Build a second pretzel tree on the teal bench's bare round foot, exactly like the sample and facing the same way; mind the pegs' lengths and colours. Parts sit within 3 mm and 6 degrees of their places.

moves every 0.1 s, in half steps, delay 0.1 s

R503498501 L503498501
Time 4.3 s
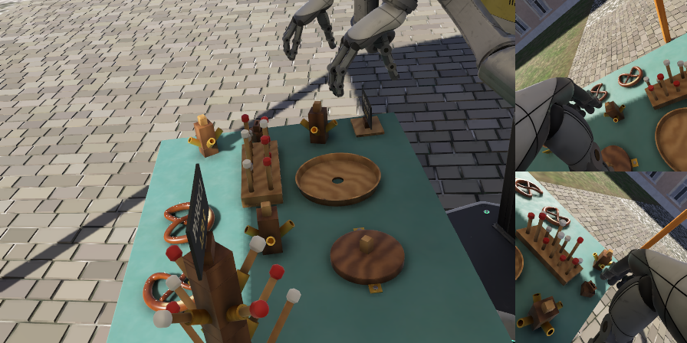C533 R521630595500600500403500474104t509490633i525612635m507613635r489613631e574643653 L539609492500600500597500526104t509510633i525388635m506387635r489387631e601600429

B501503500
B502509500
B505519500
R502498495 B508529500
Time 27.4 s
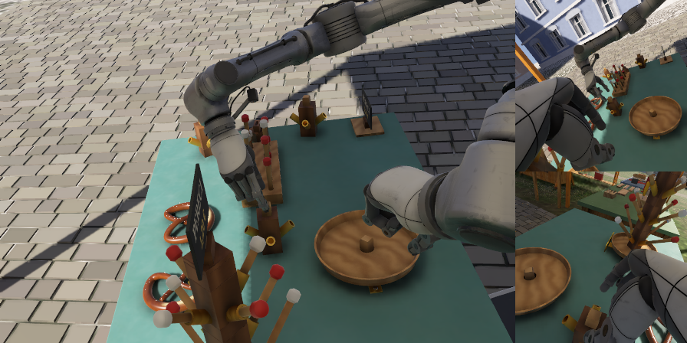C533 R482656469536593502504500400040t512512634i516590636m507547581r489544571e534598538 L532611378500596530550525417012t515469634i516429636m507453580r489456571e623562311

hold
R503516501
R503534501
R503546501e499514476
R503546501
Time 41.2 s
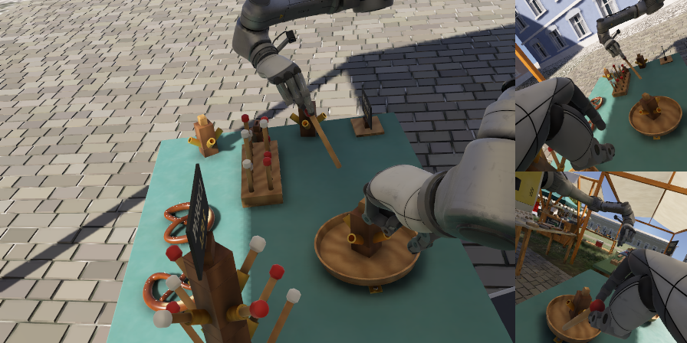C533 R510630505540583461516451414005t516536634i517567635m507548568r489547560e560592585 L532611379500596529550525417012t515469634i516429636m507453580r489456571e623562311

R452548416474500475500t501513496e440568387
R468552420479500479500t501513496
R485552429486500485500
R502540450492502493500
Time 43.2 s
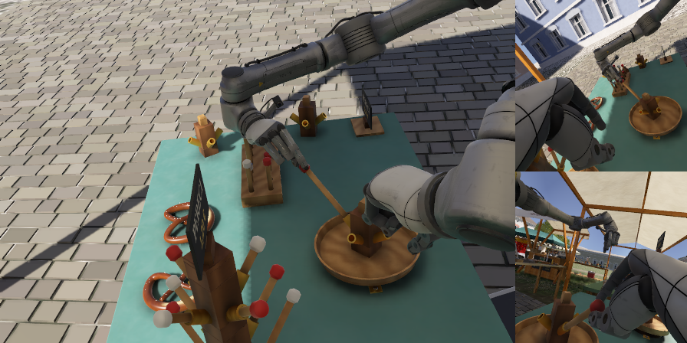C533 R504648480556564447505433426005t516536634i517567635m507548568r489547560e549613557 L532611378500596530550525417012t515469634i516429636m507453580r489456571e623562311

R508506494
R516514488
R516520488496500497500
R510518493495500494500t501510497i501492498
R505512497t500503499i500497499
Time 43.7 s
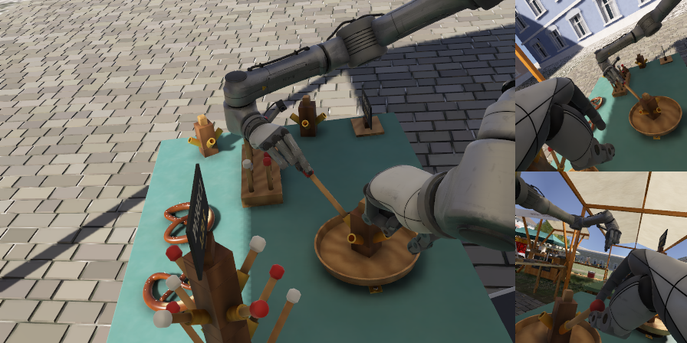C533 R506651478556563446504433426005t516536634i517567635m507548568r489547560e550615557 L532611378500596530550525417012t515469634i516429636m507453580r489456571e623562311

Rt500499500i500501500
hold
Rt500499500
Rt500499500i500501500
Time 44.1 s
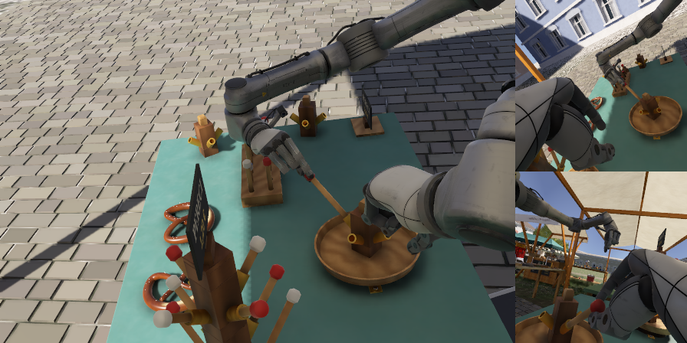C533 R506652478558561445503431427007t516535634i517568635m507548568r489547560e550616555 L532611379500596529550525417012t515469634i516429636m507453580r489456571e623562311

Rt499497500i500503500
Rt499493500i500506500m500499503r500499503
Rm500499507r500499506
Rm500498508r500499506
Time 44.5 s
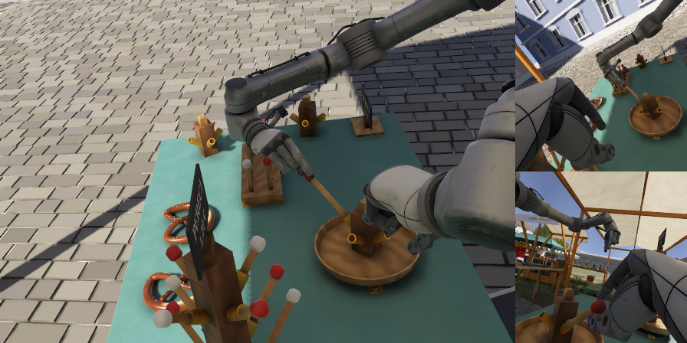C533 R507652478558561445503432427013t515531634i517572635m507548569r489546561e550616555 L532611378500596530550525417012t515469634i516429636m507453580r489456571e623562311

R501496502m500500507r500499506
R492486511m500500505r500498505
R480474523i499500500e482474495
R473466544505500506500m500500502r500499502
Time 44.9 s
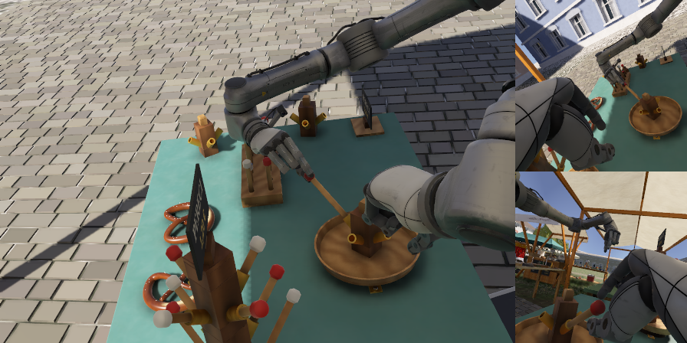C533 R506651479558561445503432427017t515527634i517575635m507547578r489544569e549615555 L532611378500596530550525417012t515469634i516429636m507453580r489456571e623562311

R467464565512500514500
R469468582519500522500
R473474591526500525500
R477482594527500529500
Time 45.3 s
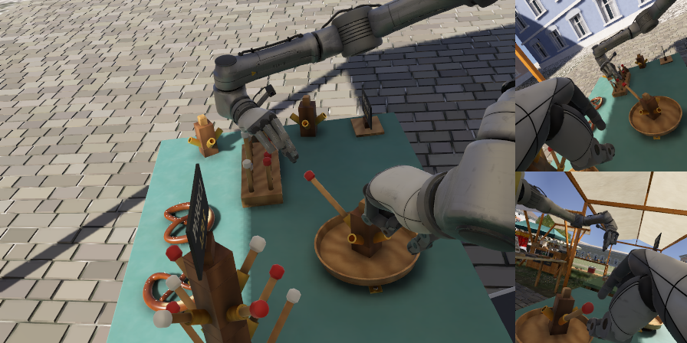C533 R499645491552569450508438422018t515527634i516575635m507546580r489543571e547607561 L532611379500596530550525417012t515469634i516429636m507453580r489456571e623562311

R479486593527500529500e506448544
R480486590527500529500e508448543
R480486590529500528500e513452540
R480488587527500529500e513460536
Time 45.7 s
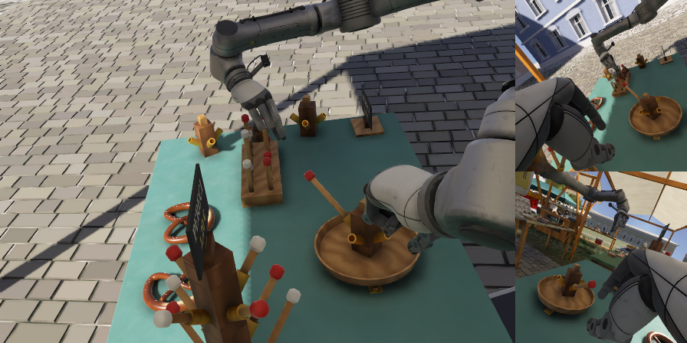C533 R494643509538585463517454413018t515527634i516575635m507546580r489543571e549596572 L532611379500596530550525417012t515469634i516429636m507453580r489456571e623562311

R480490587527500529500e518458536
R480492587527502529500
R482496587527502529500
R484504581527500527500
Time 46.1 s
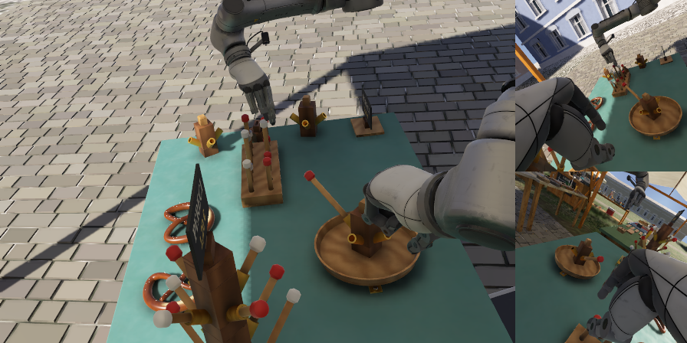C533 R488642530517597484524480405018t515527634i516575635m507546580r489543571e554588580 L532611379500596530550525417012t515469634i516429636m507453580r489456571e623562311

R486512571525500523500
R491520545516500514500
R498524519506500508500
R501518502
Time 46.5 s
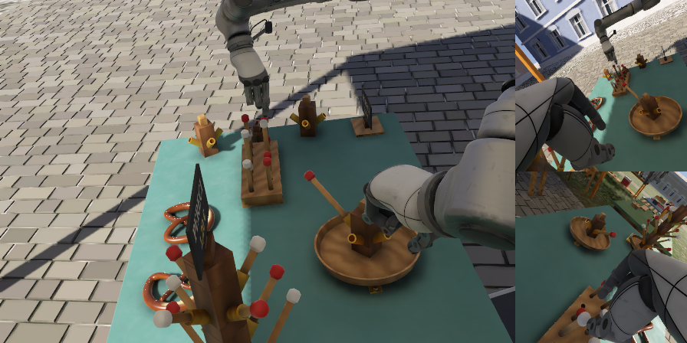C533 R484645545501600499525499403018t515527634i516575635m507546580r489543571e558584586 L532611379500596529550525417012t515469634i516429636m507453580r489456571e623562311

hold
hold
hold
hold
hold
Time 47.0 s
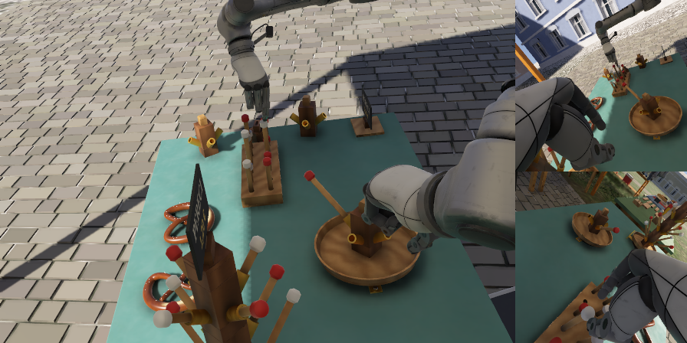C533 R484647546500600500526500403018t515527634i516575635m507546580r489543571e558586586 L532611379500596529550525417012t515469634i516429636m507453580r489456571e623562311

R504498498
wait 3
R502512499
R502526499
R502534499
R503530501
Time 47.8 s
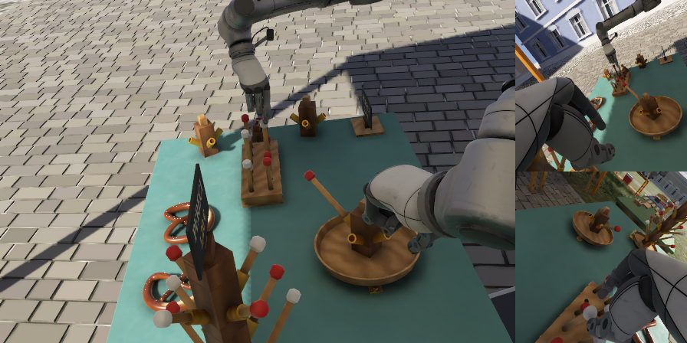C533 R484650545500600500526500403018t515527634i516575635m507546580r489543571e558587585 L532611379500596529550525417012t515469634i516429636m507453580r489456571e623562311

R504518500
hold
hold
hold
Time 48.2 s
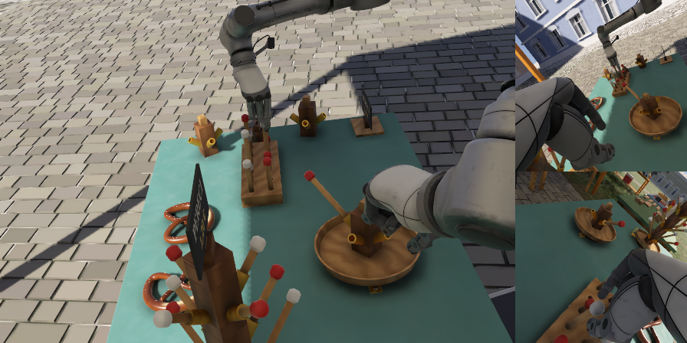C533 R484654546500600500525500403018t515527634i516575635m507546580r489543571e558589585 L532611379500596529550525417012t515469634i516429636m507453580r489456571e623562311

Rt500504500i500496500
hold
Ri500496500
Rt500503500i500496500
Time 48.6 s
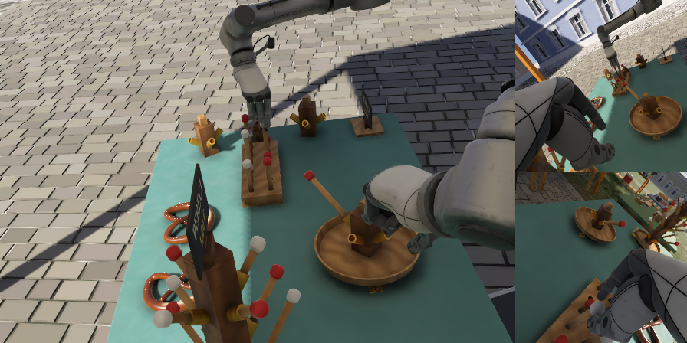C533 R484654546500600500526500403013t515530634i516572635m507546580r489543571e558589585 L532611379500596529550525417012t515469634i516429636m507453580r489456571e623562311

Rt500503500i500496500
Ri500496500
Rt500503500i500496500
Rt500503500i500496500
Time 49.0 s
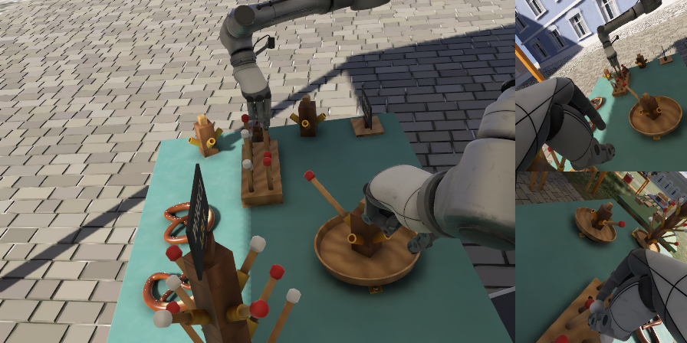C533 R484654546500600500526500403008t516533634i516568635m507547580r489543571e558589585 L532611379500596529550525417012t515469634i516429636m507453580r489456571e623562311

Rt500499500i500499500
Rt500505498i501494498m500500499r500500499
Rt501511497i502489497m500500497r500500497
R502496499t501514496i502488496m500500496
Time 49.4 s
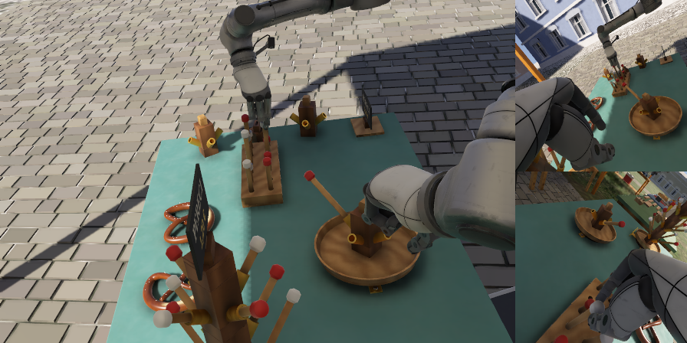C533 R484654546500600500526500403006t516534634i517566635m507547579r489543571e558589585 L532611379500596529550525417012t515469634i516429636m507453580r489456571e623562311

R502482499t501513496r500500497
R502464499t501514496i502487496m500500497r500500497
R503446501t501514496m500500497r500500497e495470504
R504436498t501513496m500500497r500500497
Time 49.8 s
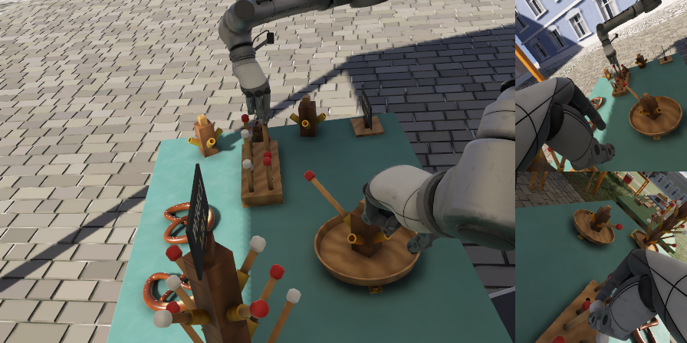C533 R484650546500600500526500403005t516535634i517565635m507547575r489543566e558588585 L532611379500596529550525417012t515469634i516429636m507453580r489456571e623562311

R503424488502502499500t501513496m500500497r500501497
R505416473505506496500t501513496m500500497r500501497
R506414453507510492500t501513496m500500497r500501497
R509418433509516491500t501513496m500500497r500501498
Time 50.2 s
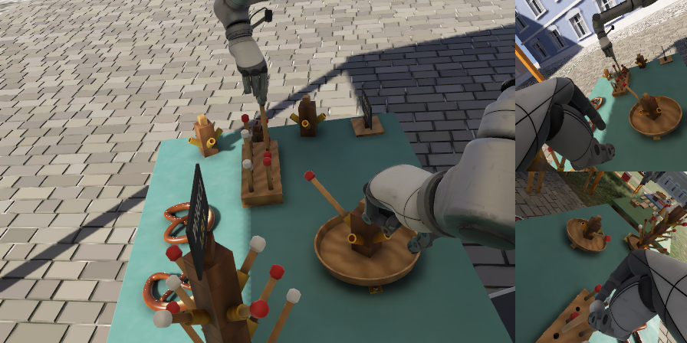C533 R484636543501600501524501403005t516535634i517565635m507547571r489544563e558580587 L532611379500596529550525417012t515469634i516429636m507453580r489456571e623562311

R511426417511518490500t501513496m500501498r500501499
R511434410513520489500t501513496r500502499
R512440405514522488500e462476463
R512442405515522490500e459478458
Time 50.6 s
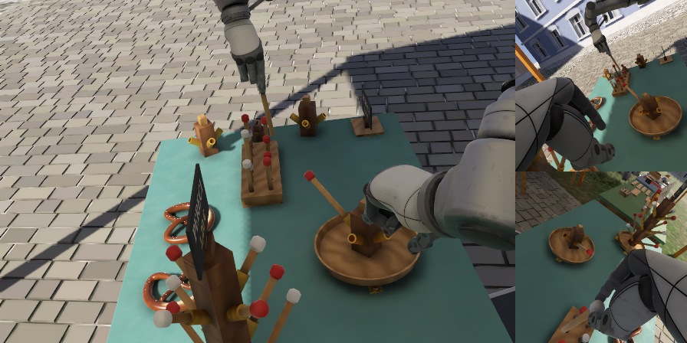C533 R486621528508599509512508401006t516535634i517565635m507548569r489546561e554574584 L532611379500596529550525417012t515469634i516429636m507453580r489456571e623562311

R512446403515522490500e456478450
R513452400515522490500
R512458398518522491500
R513466395518522491500
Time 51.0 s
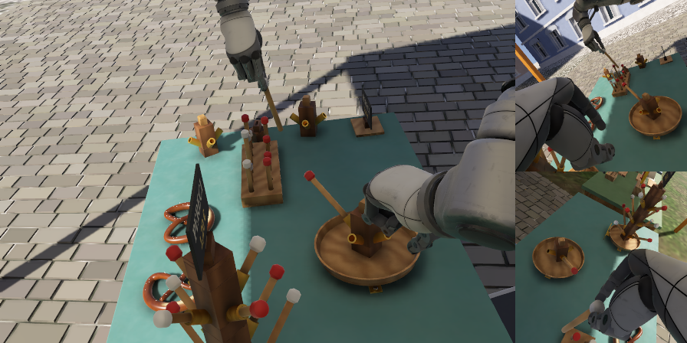C533 R488609505519596520495521402006t516535634i517565635m507548568r489547560e546569575 L532611379500596529550525417012t515469634i516429636m507453580r489456571e623562311

R513478391519524493500
R513490391522524494500
R513502391522522494500
R513512391522522494500
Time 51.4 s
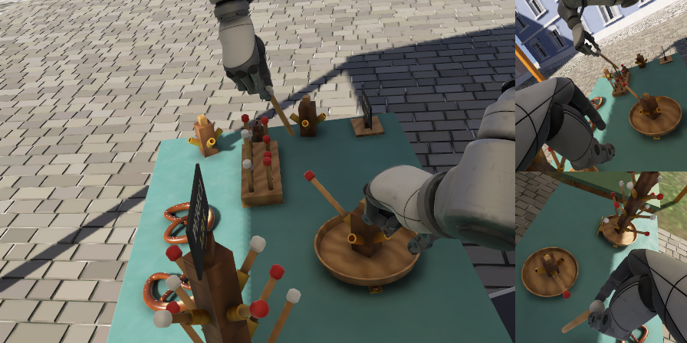C533 R491606483529591530481536409006t516535634i517565635m507548568r489547560e536567559 L532611379500596529550525417012t515469634i516429636m507453580r489456571e623562311

R513524395522522496500e466500399
R514534397522522496500e470500392
R514544402521520497500
R513554404521518498500
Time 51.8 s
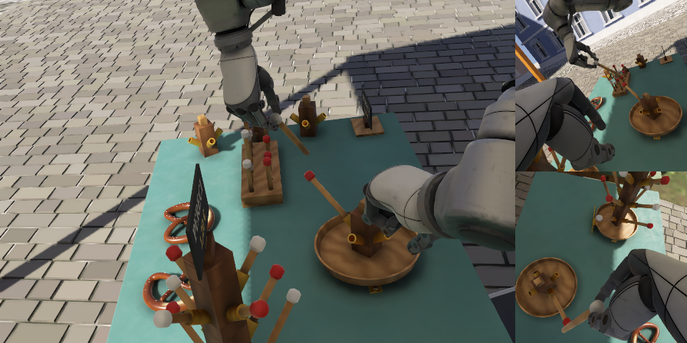C533 R494611461539583539470552420006t516535634i517565635m507548568r489547560e528566538 L532612378500596529550525417012t515469634i516429636m507453580r489456571e623561311

R511556408521516498500
R512560412521516498500
R513564413520516499500
R514564415521514501500
